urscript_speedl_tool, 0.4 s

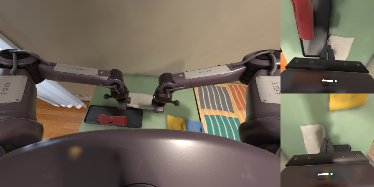R 113 607 231, 1 100 8, -10 8 -99, 2. L -103 608 255, 1 100 8, 10 -8 99, 2. Base. Head 0 60. Camera 1509, 0 87 49, 100 0 0

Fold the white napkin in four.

speedl(in_tool([0.000, -0.073, 0.006, -0.18, 0.01, 0.00]), a=5) # right
rq_move(255) # right
speedl(in_tool([-0.001, 0.071, 0.005, 0.16, 0.00, 0.00]), a=5) # left
rq_move(255) # left
set_base([0.000, 0.000, 0.000])
set_head([0.00, 0.00])
